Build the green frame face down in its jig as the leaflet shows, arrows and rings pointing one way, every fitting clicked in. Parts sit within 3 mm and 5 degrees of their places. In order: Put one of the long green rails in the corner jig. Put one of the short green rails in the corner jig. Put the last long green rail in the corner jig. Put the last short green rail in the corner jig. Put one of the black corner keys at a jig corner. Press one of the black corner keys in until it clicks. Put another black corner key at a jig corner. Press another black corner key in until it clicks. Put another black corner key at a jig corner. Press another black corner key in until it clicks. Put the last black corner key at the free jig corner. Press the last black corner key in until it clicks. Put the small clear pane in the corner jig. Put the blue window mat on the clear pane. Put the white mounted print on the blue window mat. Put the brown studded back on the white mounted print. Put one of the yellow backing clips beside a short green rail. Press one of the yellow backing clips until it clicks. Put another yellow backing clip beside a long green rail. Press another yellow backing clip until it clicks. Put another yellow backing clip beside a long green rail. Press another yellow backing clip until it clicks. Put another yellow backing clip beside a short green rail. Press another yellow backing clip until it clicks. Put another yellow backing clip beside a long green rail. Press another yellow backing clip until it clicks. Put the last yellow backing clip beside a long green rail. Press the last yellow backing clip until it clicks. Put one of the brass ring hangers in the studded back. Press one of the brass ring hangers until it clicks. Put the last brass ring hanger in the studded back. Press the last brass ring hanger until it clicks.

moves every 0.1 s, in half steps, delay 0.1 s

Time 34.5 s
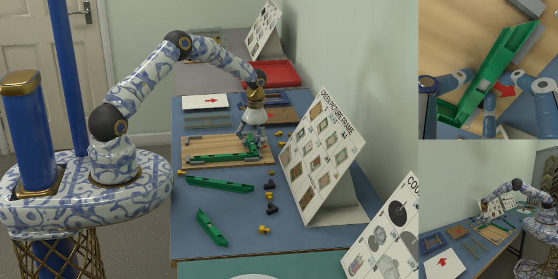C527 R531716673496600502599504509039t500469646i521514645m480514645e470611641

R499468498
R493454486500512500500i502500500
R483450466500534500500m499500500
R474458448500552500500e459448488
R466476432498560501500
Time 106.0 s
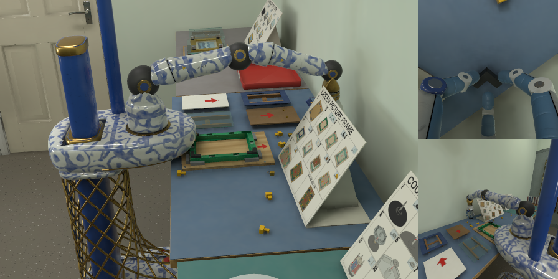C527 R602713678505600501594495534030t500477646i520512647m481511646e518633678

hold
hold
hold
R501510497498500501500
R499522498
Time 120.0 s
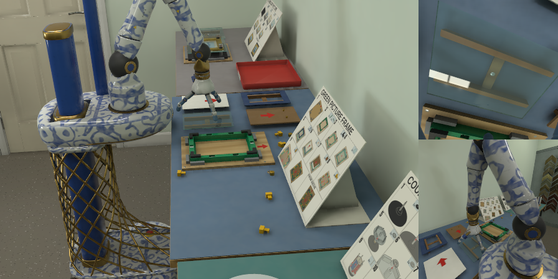C527 R483710732500600500600500497142t500394630i593553631m409553632e445575737

R500506500500492500500
R500500500
hold
hold
hold
R500510500t500501501m501499501
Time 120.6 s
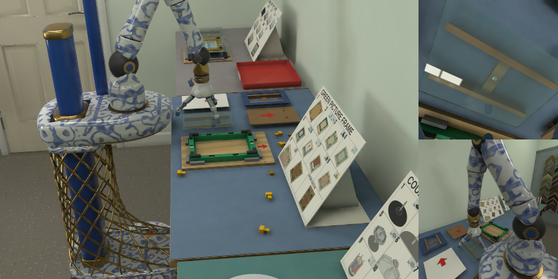C527 R482712732500600500600500508142t500394629i593553631m409553632e447576736

R499520498t500505503i495497504m507496505
R499524498t500502502i499500500m501500500
R502522499t500503503i496498503m505497504
R500520500t500499500i500500499m497502498
R500516500
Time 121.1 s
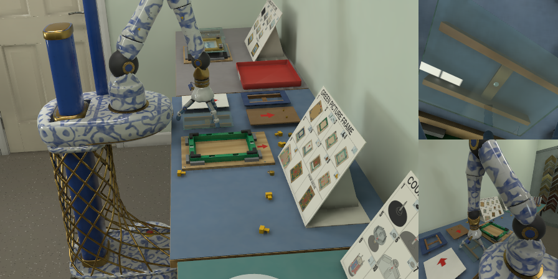C527 R482717732500600500600500507142t500397632i590552633m412551634e452578736

Ri501501499
hold
hold
hold
Rt500506505i495497503m504497503
Rt500512509i490494508m509494507
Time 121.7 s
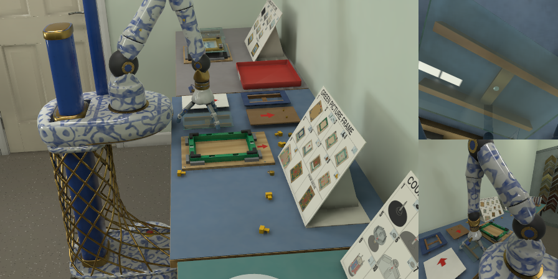C527 R482719732500600500600500507142t500397632i590552633m410552633e454580736

Rm510494507
Rt500503501i497498501m503498501
Rt500505502i493496503m507496503
Rt500506503i491495504m508496504
R500492500m508496505
R500478500
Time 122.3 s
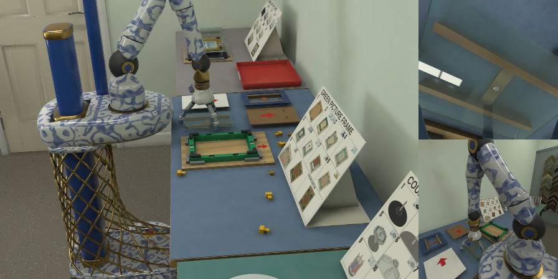C527 R482719732500600500600500507142t500406639i582547638m417547637e453579736

R500462496i493497504
R503450484
R508452465m508497504
R514460441
R519474420e498492471
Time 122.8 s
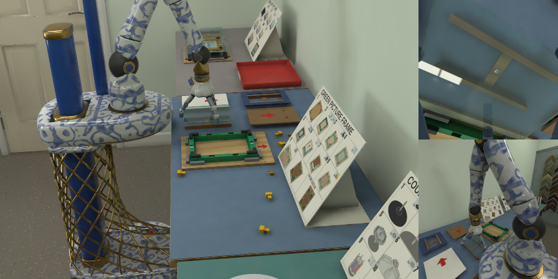C527 R483709728500600500600500508142t500408640i582547638m417547638e445574733

R523486406
R526496398i491497505
R527500394
R525500395
R526498397t500503501
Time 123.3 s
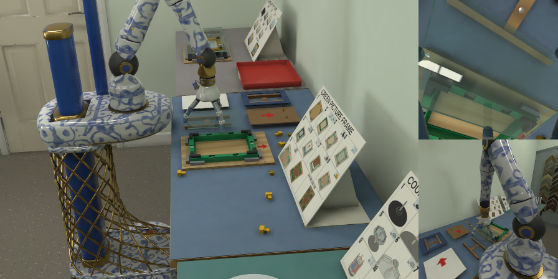C527 R490706703499600501600500508142t500408640i582547638m418547638e449574723

R526498403
R522500411
R518504423
R515510437
R513516455
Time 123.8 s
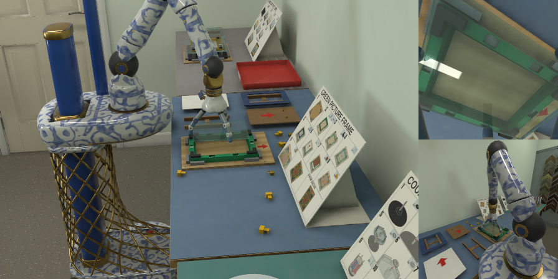C527 R496706678499600501600501508142t500408640i582547638m418547638e458579711

R507522474i491498504m508497504
R502518489
R500508496
hold
Rm509498504
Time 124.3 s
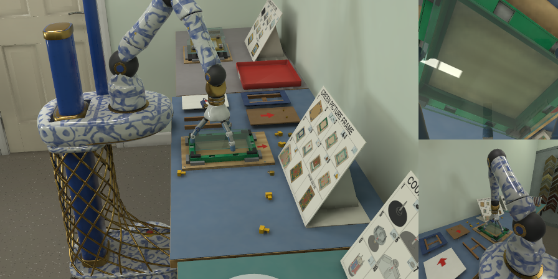C527 R498710671500600501600500508142t500408640i582548638m417547638e462583706

Rt500502501
R498502501
R496506500
R495508498
R497508499
R500506500
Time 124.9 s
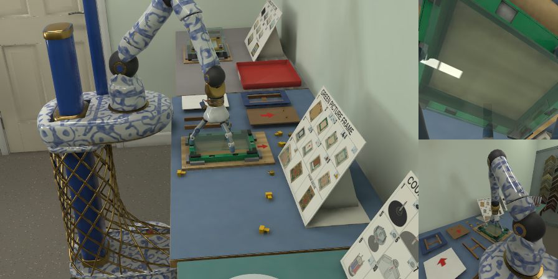C527 R497712670500600500600500508142t500408640i582548638m417547638e463583706

R500502500
Rm510497505
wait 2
Rt500494496i505503497m495503497
hold
Rt500494496i505503497m495503497
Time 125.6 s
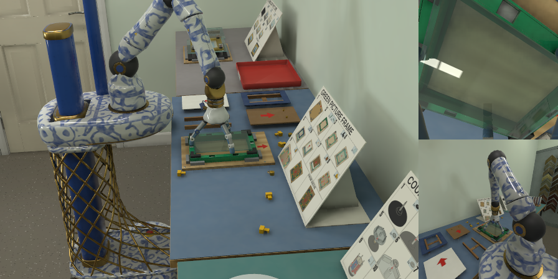C527 R497713670500600500600500508142t500407639i583548638m417547638e463584706

Rt500494496i505503496m495503496
Rt500496498i503501498m498502498
Ri501500500m500501500
Ri499499502m502499502
hold
Ri501500500
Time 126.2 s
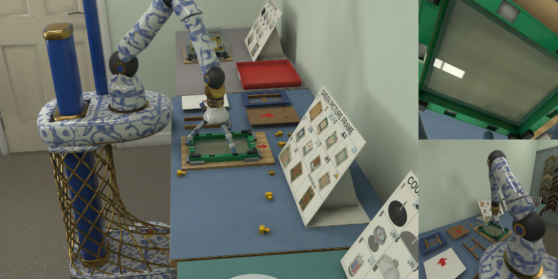C527 R497712670500600500600500508142t500398634i589551634m412551634e463584706

Ri502501499
Ri502501498
Ri501501499
R500496500t500496496i502502497m495503496
R501478504e491492516
R505462513
R515468541m498501498
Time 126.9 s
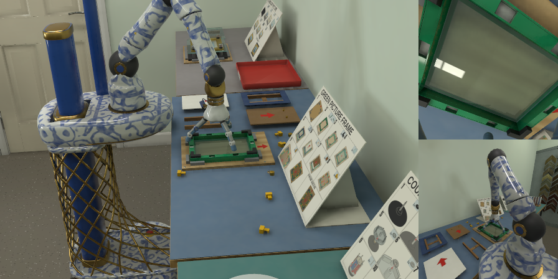C527 R497709671500600500600500507142t500395630i591553632m409553632e462583707

R528484569i501500499
R537496589
R541498598
R541500600
R543500599
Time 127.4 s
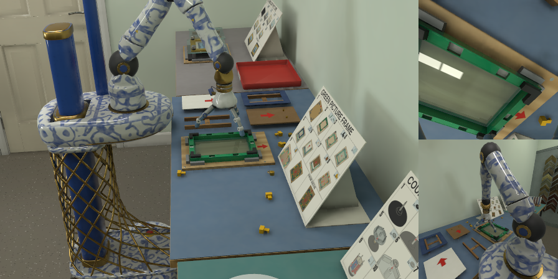C527 R507706695500600500600500507142t500394630i592553631m408553631e460581722

R541500600
R542500602502500499500
R541498600e507518553
R541500600
R541500600
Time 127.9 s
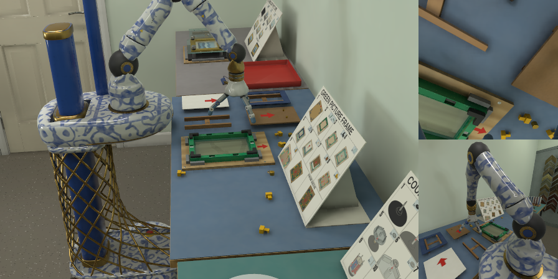C527 R517706719499600500600501507142t500394630i592553631m408553631e462584733

R541500600
R541498600
R541498600
R541498598
R543500599
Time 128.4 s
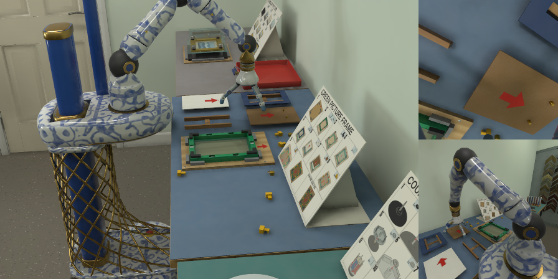C527 R529706747499600500600501507142t500394630i592553631m408553631e464592746

R544500601
R541500600e514550544
R541500598e516556543
R540502596
R535512583
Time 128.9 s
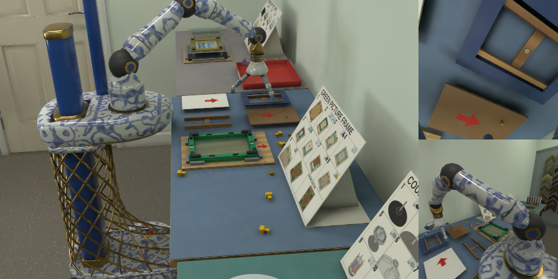C527 R540706774499600500600501507142t500394630i592553631m408553631e468605758

R529522566
R520530542
R512532521
R507520506
hold
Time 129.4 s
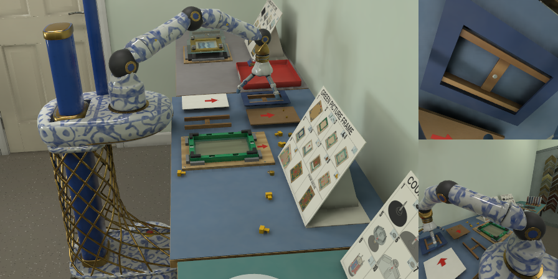C527 R546713787499600500600501507142t500394630i592553631m408553631e474620763

hold
hold
R498510501t500501500i499500500
R498520501499500498500t500504503i495497504m505498504
R498524501t500502501i499499500m502499501
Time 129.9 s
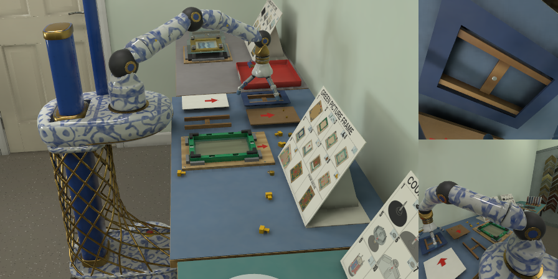C527 R546715787500600501600500507142t500395630i591553632m408553631e474620763

R500522500t500504503i495497505m506497505
R500520500t500499500i501501499m499500499
R500516500
R500508500
hold
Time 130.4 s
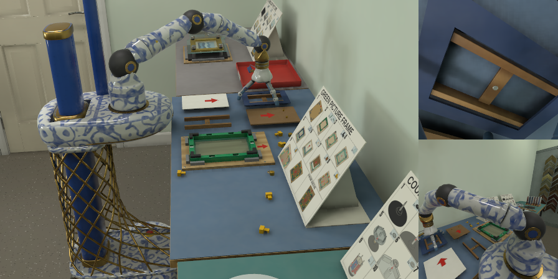C527 R546720787500600500600500507142t500396632i590552633m410552633e474623764

hold
Rt500507506i495497504m505497504
Rt500512509i490494508m510494508
Rt500503502i497498502m503498502
Rt500507504i491494506m509495506
Rt500507504i491494505m510495505
Ri491495505
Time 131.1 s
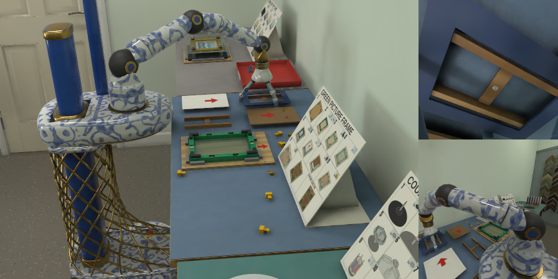C527 R546720787500600500600500507142t500403637i584548637m416548637e474623764

R499494498t500506503
R500480500i491497504
R499464496
R496452489
R488450473
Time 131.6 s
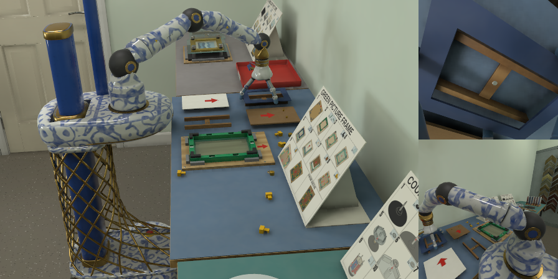C527 R545715787500600500600500507142t500407639i582547638m417547638e473618763

R479456450
R472466431
R467480416499500503500
R461492408t500503501i491496505m509496505e479446472
R461498406e481452471
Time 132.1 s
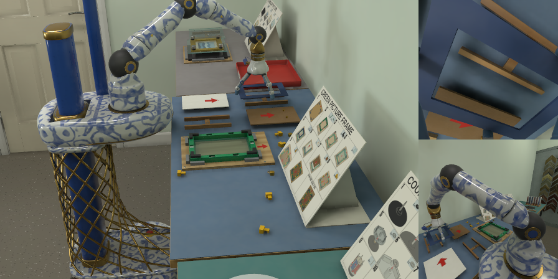C527 R540706772500600501600500507142t500407639i582547638m417547638e468604758

R460500404e485456465
R462500403e487460460
R460500404e489464459
R460500404e491468459
R460500404e492470456
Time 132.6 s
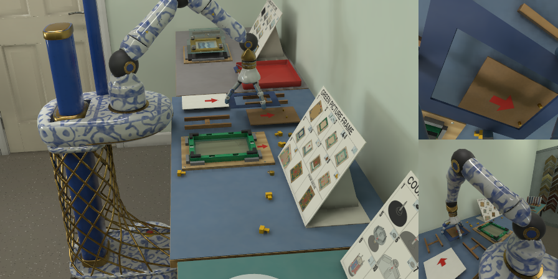C527 R529706746500600500600500508142t500406639i582547638m417547638e464592748

R460500404e492474456
R460500404e494478455
R462500403e496480455
R463500405e496482455
R461500406501500502500e495486453
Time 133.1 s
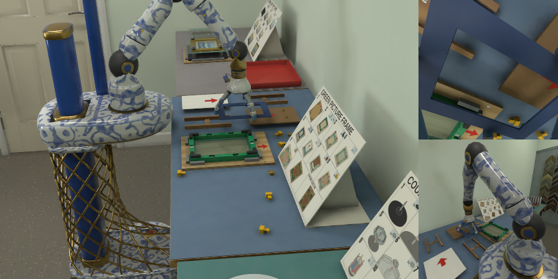C527 R518706720500600500600500508142t500406639i582547638m417547638e462585735

R461498406i490497505m510497505e495488453
R460500404
R463500405
R463500407
R464500413
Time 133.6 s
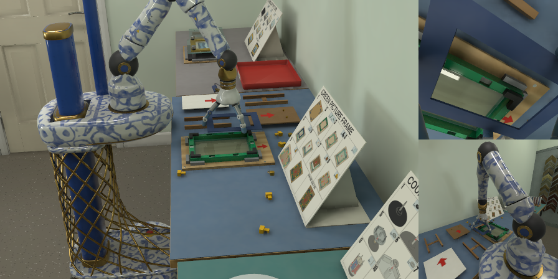C527 R507706694500600501600500508142t500406639i582547638m417547638e460581721

R466500421
R472502431
R479510444
R485518461
R491522476
